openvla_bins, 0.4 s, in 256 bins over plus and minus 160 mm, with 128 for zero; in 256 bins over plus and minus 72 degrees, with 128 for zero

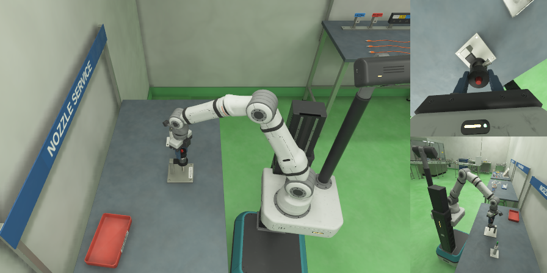R -109 79 1430, 0 69 72, 57 -59 57, 43. Base. Camera 1244, 0 -69 -72

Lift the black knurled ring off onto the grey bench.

131 105 105 128 133 133 77 128 128 128
